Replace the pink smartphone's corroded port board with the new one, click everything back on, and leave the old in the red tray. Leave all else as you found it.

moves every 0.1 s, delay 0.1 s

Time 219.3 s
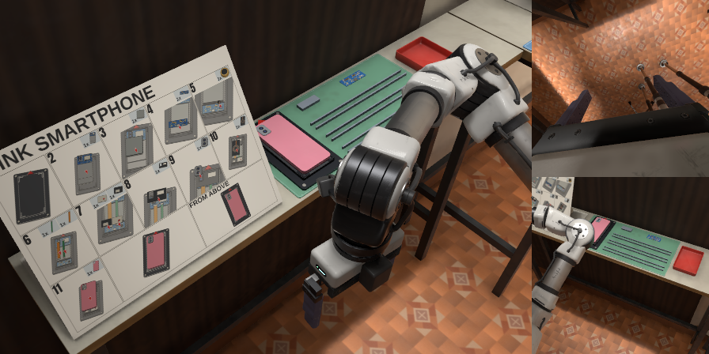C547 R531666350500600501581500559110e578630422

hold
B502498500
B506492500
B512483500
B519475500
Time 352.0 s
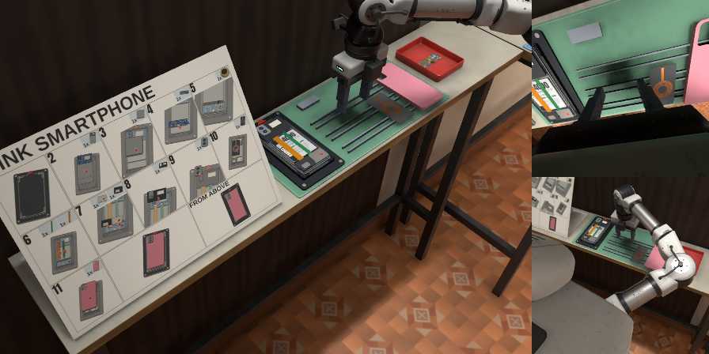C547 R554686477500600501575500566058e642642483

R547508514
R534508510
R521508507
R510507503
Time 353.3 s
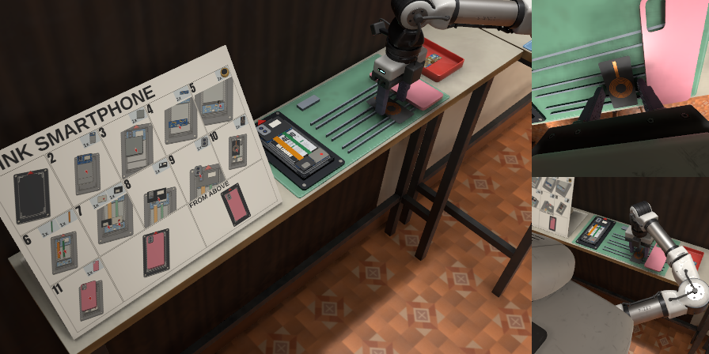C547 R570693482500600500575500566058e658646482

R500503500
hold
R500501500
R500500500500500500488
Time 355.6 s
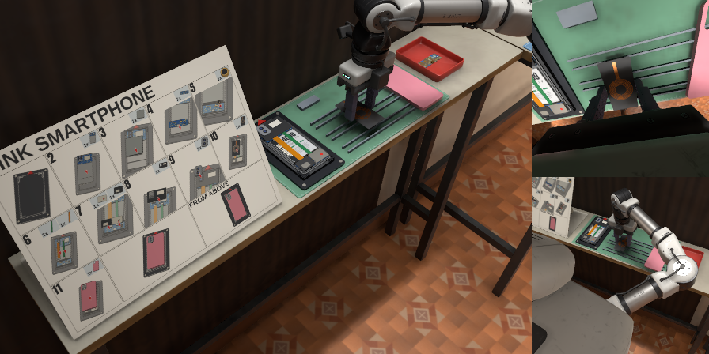C547 R546687468501600500575499566049e631640482

R451499471
R452501472
R456503474
R462504477
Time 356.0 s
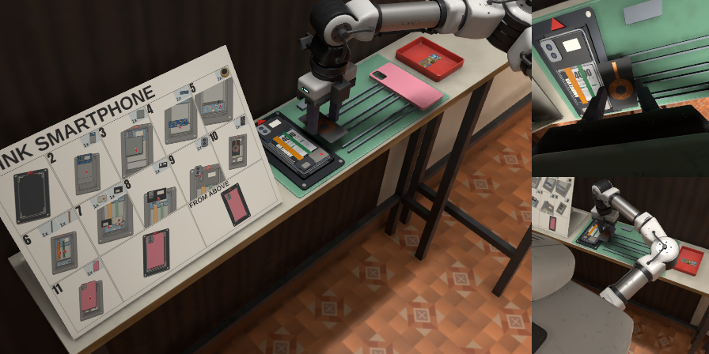C547 R527687457501600500575499566049e610639478

R472505484
R482506490
R492505496
R497504498
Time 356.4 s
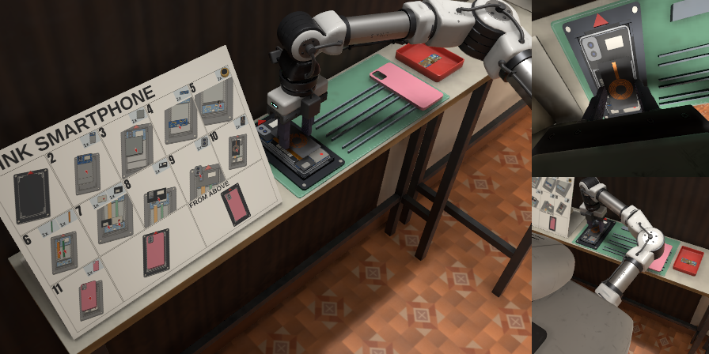C547 R516689451500600500575500566049e601640474

R500504500
R500504500
R500504500
R500503500
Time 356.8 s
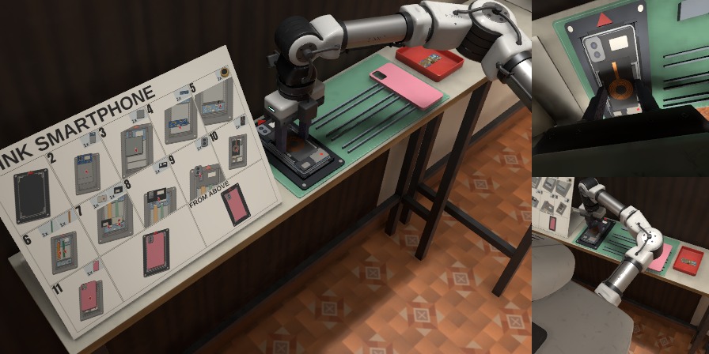C547 R516690450500600500575500566049e601641474

hold
hold
R500500500
R500500500500500500514
R500499500500500500506
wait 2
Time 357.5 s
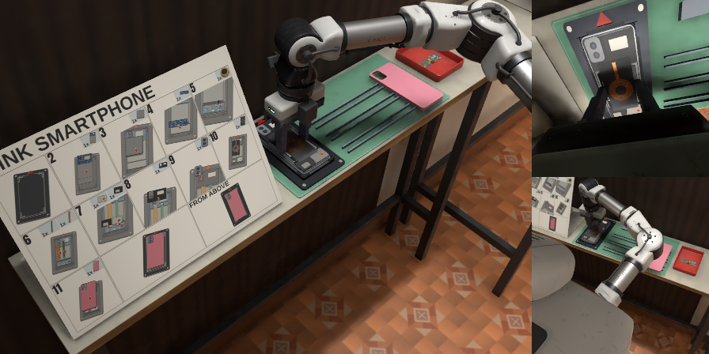C547 R516690450500600500575500566053e601641474

hold
hold
hold
hold
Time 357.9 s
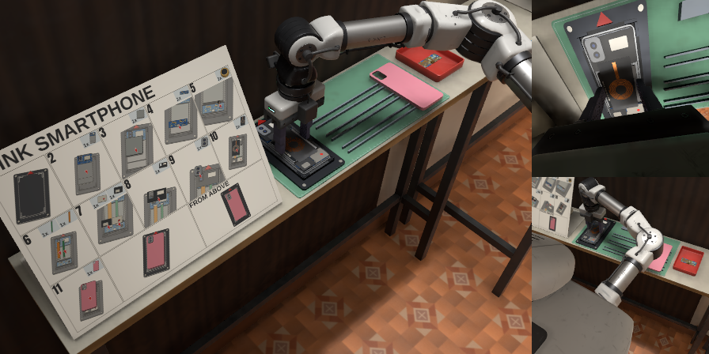C547 R516690450500600500575500566055e601641474

R500497500
R500494500
hold
hold
hold
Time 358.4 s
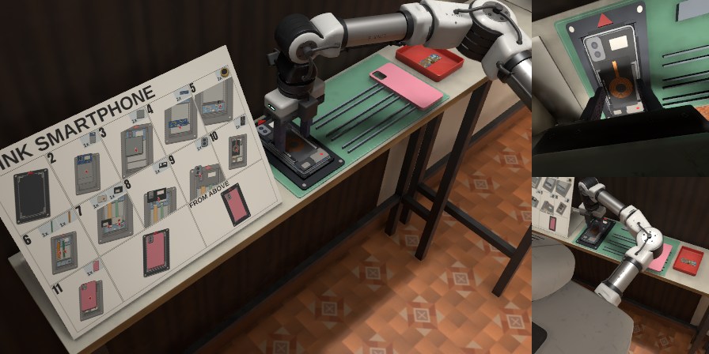C547 R516689450500600500575500566055e601640474

R500500500500500500469
hold
hold
hold
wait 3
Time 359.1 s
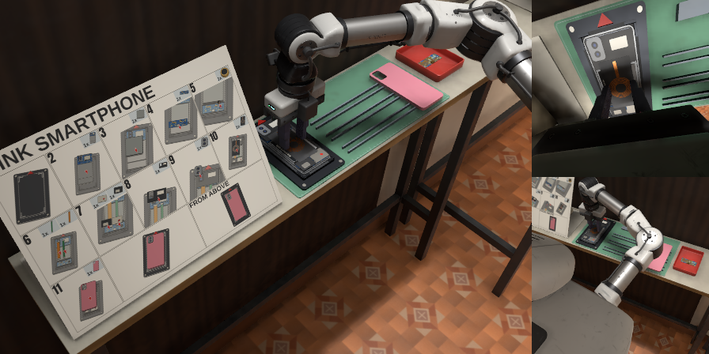C547 R516689450500600500575500566024e601640474

hold
R500501500
R500502500
R500504500
R500504500
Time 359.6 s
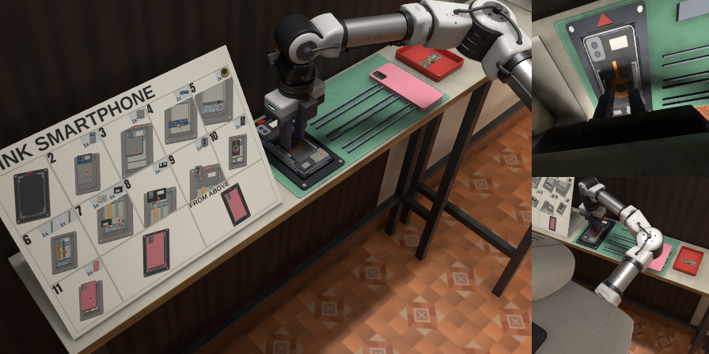C547 R516689450500600500575500566024e601641474

R500504500
hold
hold
R500497500
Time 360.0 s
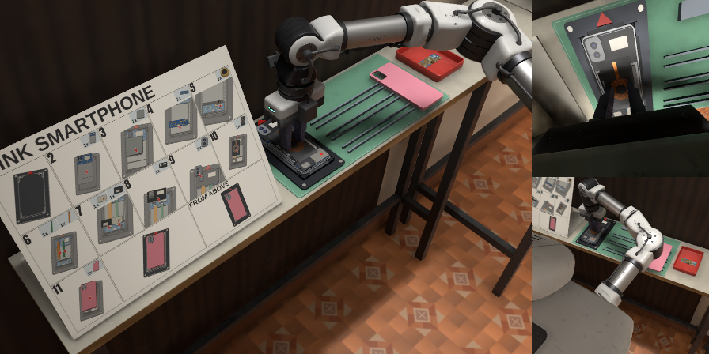C547 R516690450500600500575500566024e601641474

R502494501500500500540
R507491505500500500540
R515491511500500500540
R529492522500500500540
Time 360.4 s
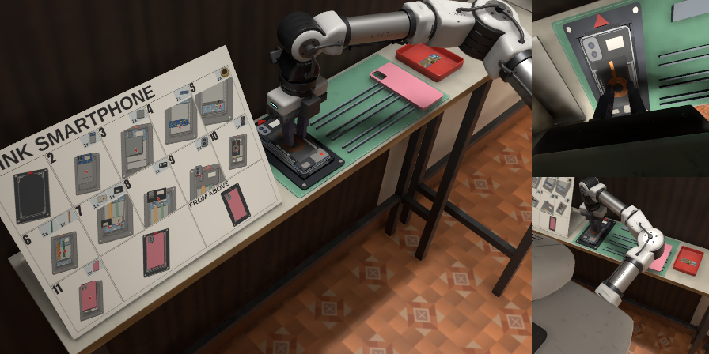C547 R519687452500600500575500566033e604640475

R541493532500500500540
R549493538500500500540
R550493538499500500527
R550495538
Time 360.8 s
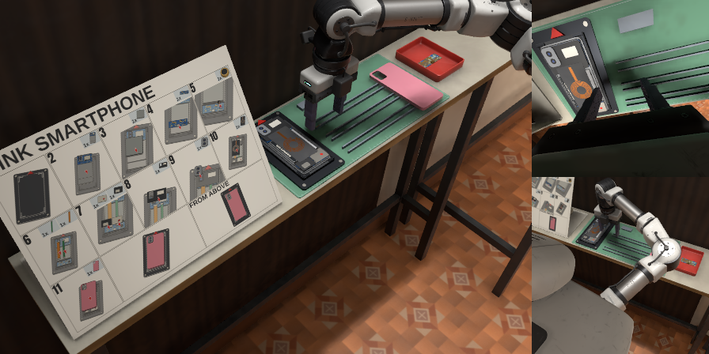C547 R537684467500600500575500566083e625639481

R549497538
R549499538
R549500538
R549501538
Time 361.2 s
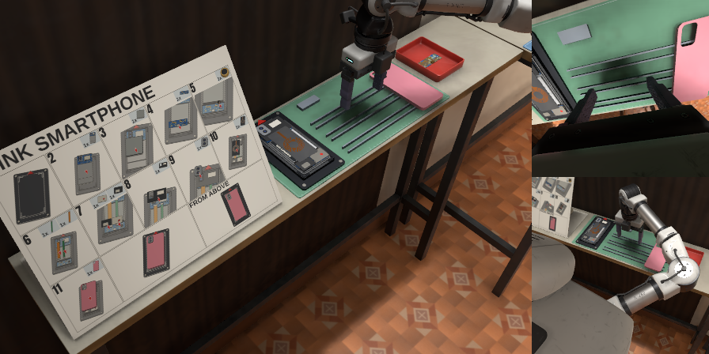C547 R555683480500600500575501566088e641641483

R549503537
R545504534e540503493
R540505530e534491490
R529505523501500499500e524489491
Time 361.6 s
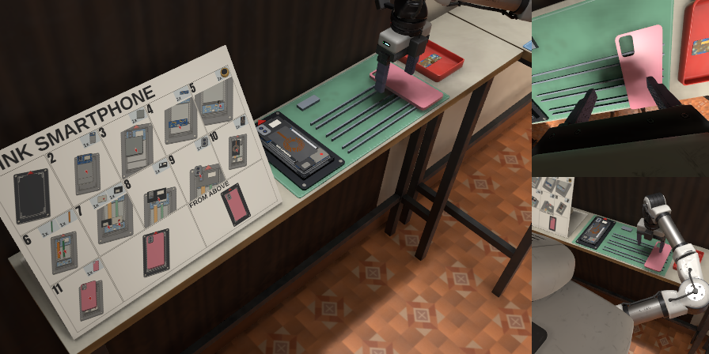C547 R576685496500600499575501566088e663642480

R518506514e516495494
R508506506
R503505502
R500503500
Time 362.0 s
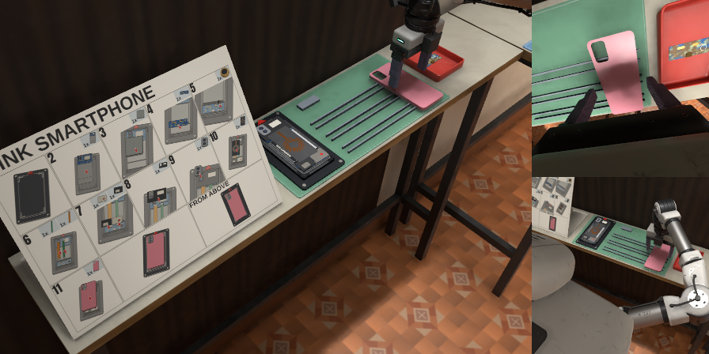C547 R581687500500600500575499566088e667641479

hold
hold
hold
R500506500
R500511500
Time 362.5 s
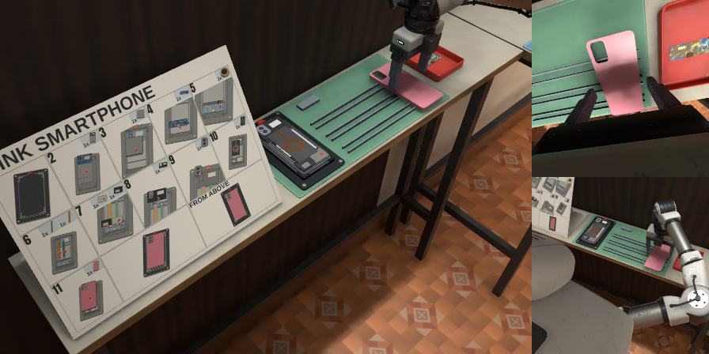C547 R581688500501600500575499566088e667642479

R500512500
R499509500
R500506500
R500504500
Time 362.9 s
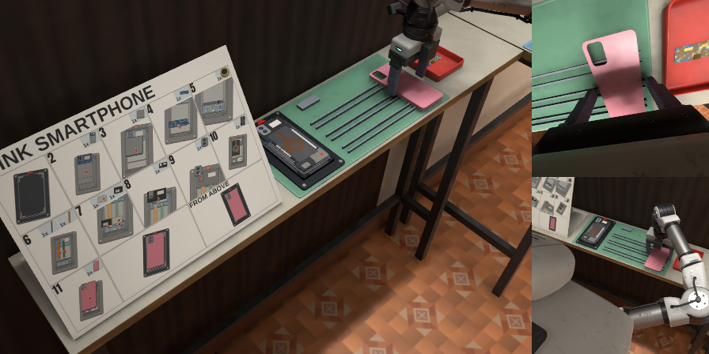C547 R581692500501600500575499566088e667643479

hold
hold
R500500500500500500478
hold
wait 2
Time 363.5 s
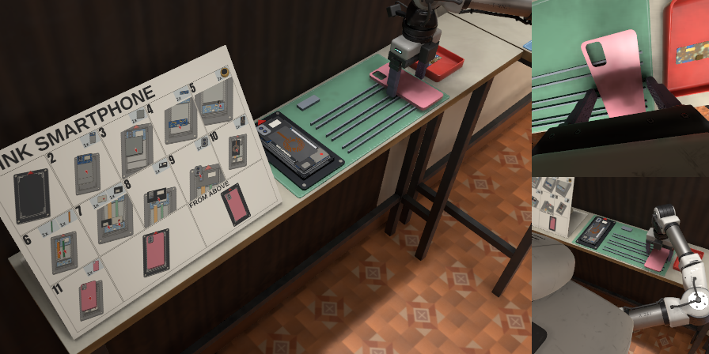C547 R581693500501600500575499566084e667644479

hold
hold
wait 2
R500496500500500500490
R499493499
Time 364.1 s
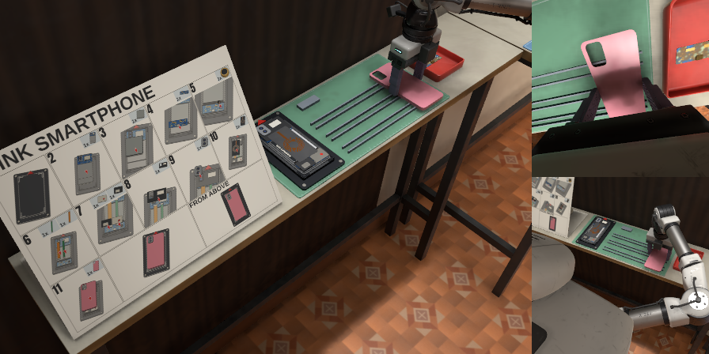C547 R581692500501600500575499566073e667644479

R493492495
R485493489
R470492478
R457491469
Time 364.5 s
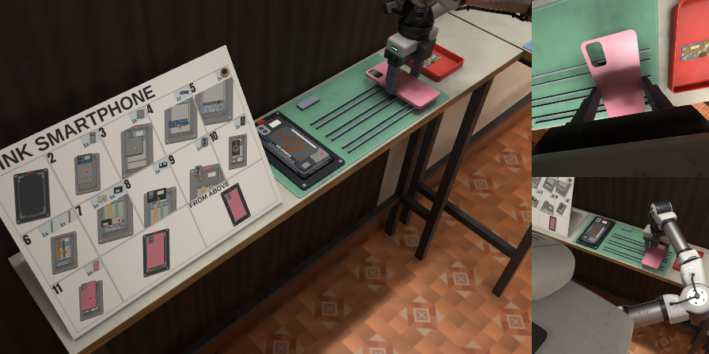C547 R575689495501600500575499566073e662641480

R450491463
R449493463
R450495463
R450496463499500501500
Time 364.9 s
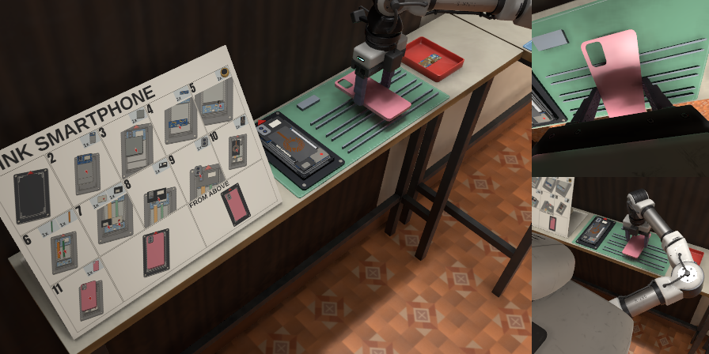C547 R554686480501600501575499566073e642638482

R450497463
R450498463
R450500463
R451502464
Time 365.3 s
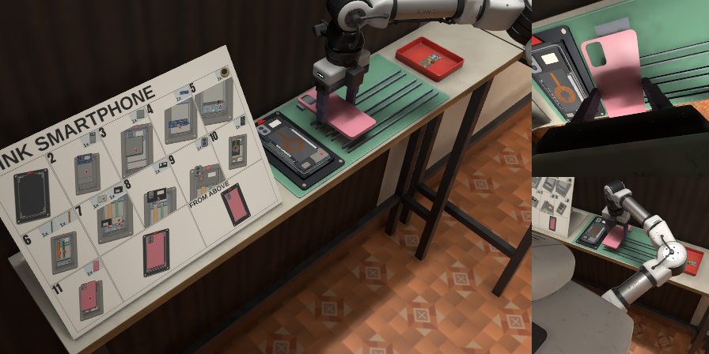C547 R534685465501600500575500566073e621636480

R454503467
R460504470
R471505478
R482505486
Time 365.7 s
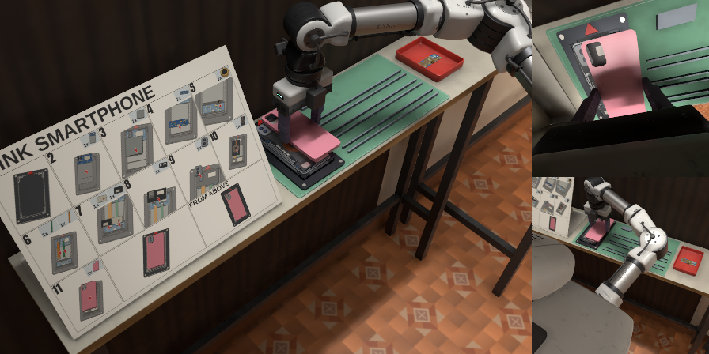C547 R517687453501600500575500566073e603637474

R492506494
R497506498
R500506501
R500504501
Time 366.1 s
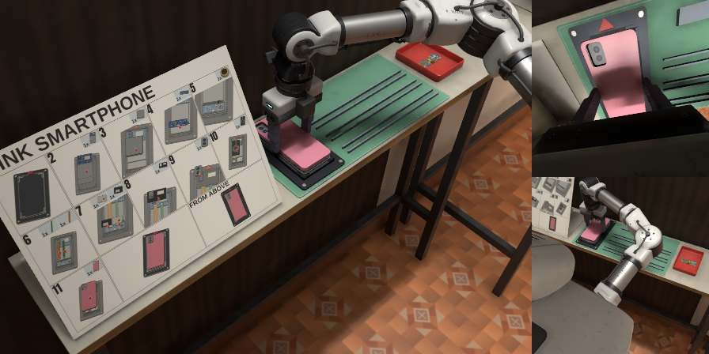C547 R515689451500600500575500566073e601638474

hold
R500501500
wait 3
R500501500
R500503500
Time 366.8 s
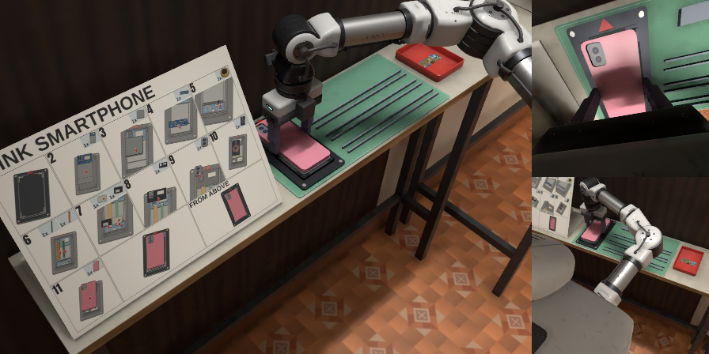C547 R515690452500600500575500566073e601638474

R500505500
hold
hold
hold
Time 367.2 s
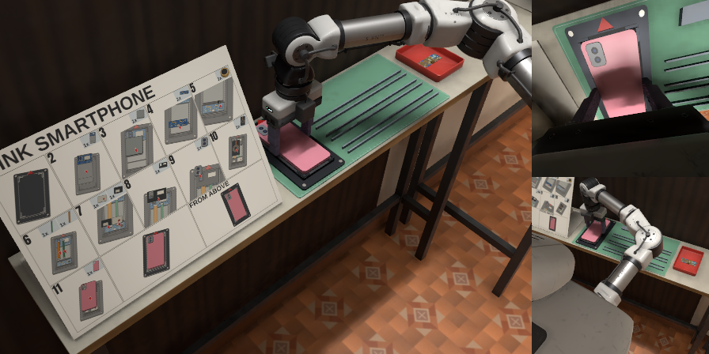C547 R515691452501600500575499566073e601639474

R500501500
R500501500500500500515
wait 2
R500500500
hold
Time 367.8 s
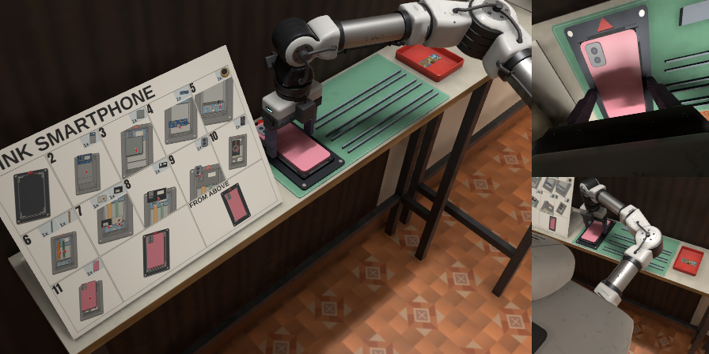C547 R515691452501600500575499566088e601639474

R500495500
R501491500
R506485498
R512479496
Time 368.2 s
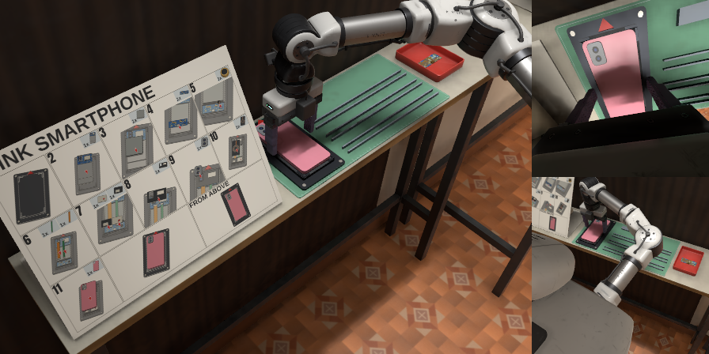C547 R516688451501600500575499566088e602637474

R521467492
R528458489
R525463491
R516476494
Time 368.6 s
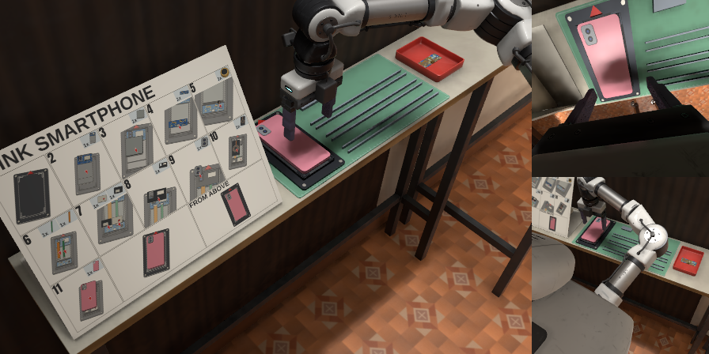C547 R526673448500600501575500566088e609630474

R507490497499500500500
hold
hold
hold
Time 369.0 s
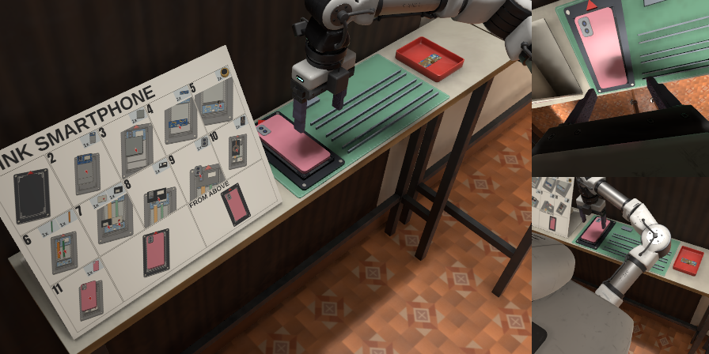C547 R527671447500600500575500566088e611628474

R500500500
hold
hold
hold
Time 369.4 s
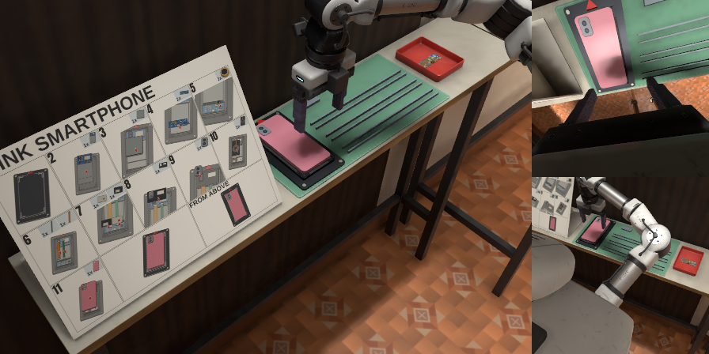C547 R527671447500600500575500566088e611628474

hold
hold
hold
hold
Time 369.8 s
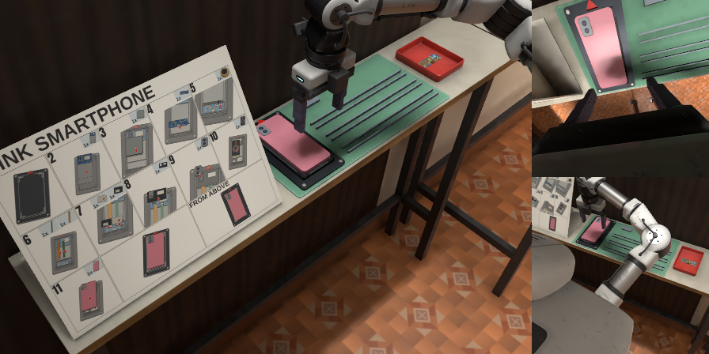C547 R527671447500600500575500566088e611628474

done
